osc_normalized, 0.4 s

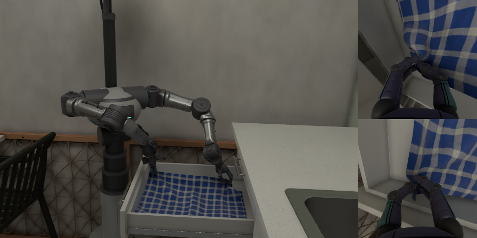R 156 136 709, -18 29 -94, 89 -35 -28, 0, tips 0 -5 96, 8 -1 97, -8 0 97. L 363 406 695, 20 46 -87, -69 -56 -46, 0, tips 0 4 96, 8 -2 98, -8 -2 97. Camera 1380 -451 1382, -83 48 -29, 49 87 2

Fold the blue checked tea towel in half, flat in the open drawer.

[0.031, -0.015, 0.029, 0.000, 0.000, 0.000, 1.00, 0.000, 0.000, 0.000, 0.000, 0.000, 0.000, 0.000, 0.000, 0.000, 0.025, -0.025, 0.031, -0.011, -0.025, 0.001, 1.00, 0.000, 0.000, 0.000, 0.000, 0.000, 0.000, 0.000, 0.000, 0.000]
